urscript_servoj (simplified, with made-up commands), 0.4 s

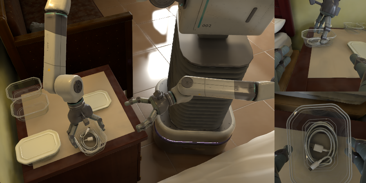R joints 24 100 -48 97 -62 32 -144, 485 -530 590, 24 19 -95, 60 -80 0, 104, tips 0 -63 146, 12 58 147, -12 56 146. L joints 62 0 -96 93 153 32 -18, 401 -354 624, 40 -89 -22, -91 -41 0, 118, tips 0 68 146, 12 -67 146, -12 -67 146. Torso joints 92. Camera 1012 -318 1424, -68 -2 -73, -4 100 1
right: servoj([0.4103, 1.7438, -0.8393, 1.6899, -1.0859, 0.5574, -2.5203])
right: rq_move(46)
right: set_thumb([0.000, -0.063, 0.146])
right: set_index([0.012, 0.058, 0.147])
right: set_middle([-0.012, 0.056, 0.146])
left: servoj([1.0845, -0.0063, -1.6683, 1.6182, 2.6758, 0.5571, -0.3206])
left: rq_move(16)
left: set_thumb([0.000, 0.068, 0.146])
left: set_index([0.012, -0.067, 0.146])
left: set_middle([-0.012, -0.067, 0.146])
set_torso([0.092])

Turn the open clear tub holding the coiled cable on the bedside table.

right: servoj([0.4215, 1.7753, -0.8460, 1.7132, -1.0659, 0.5592, -2.5210])
right: rq_move(81)
right: set_thumb([0.000, -0.055, 0.147])
right: set_index([0.012, 0.051, 0.148])
right: set_middle([-0.012, 0.049, 0.148])
left: set_thumb([0.000, 0.068, 0.145])
